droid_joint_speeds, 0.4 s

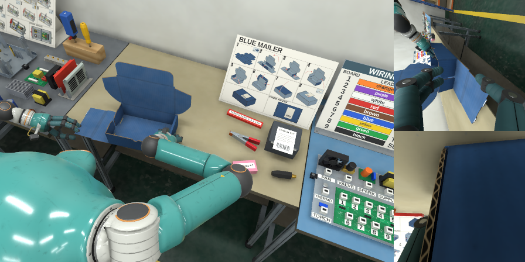R joints 66 45 -79 115 14 -78 -1, 510 -101 826, 73 3 -68, -9 99 -5, 4, tips 0 -9 144, 12 11 145, -12 11 145. L joints 0 76 -17 115 131 -39 -84, 349 244 861, 29 -83 -47, -16 45 -88, 59, tips 0 39 145, 12 -38 146, -12 -37 146. Torso joints 473. Base. Camera -74 -380 1734, 57 17 -80, 36 -93 5

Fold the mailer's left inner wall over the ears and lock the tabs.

[0.00, 0.00, 0.00, 0.00, 0.00, 0.00, 0.00, 1.00, 0.000, 0.000, 0.000, 0.000, 0.000, 0.000, 0.000, 0.000, 0.000, 0.13, -0.14, -0.17, -0.21, -0.03, -0.05, -0.13, 0.52, 0.000, 0.000, 0.000, 0.000, 0.000, 0.000, 0.000, 0.000, 0.000, -0.001, 0.000, 0.000, 0.000]
